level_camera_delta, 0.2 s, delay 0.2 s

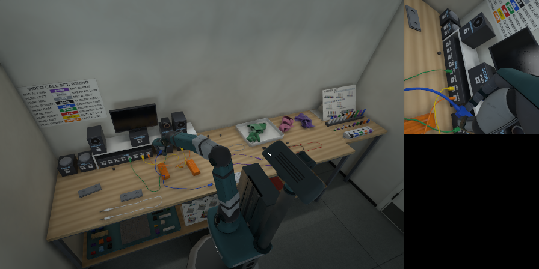R -231 1004 990, 6 97 25, -88 -6 47, 5, tips 16 32 124, 16 59 126, 7 45 62. Base. Camera 1282, 2 66 75, 100 -3 0

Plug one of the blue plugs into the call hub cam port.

R499500498500500500495t502516495i502485495m500500500
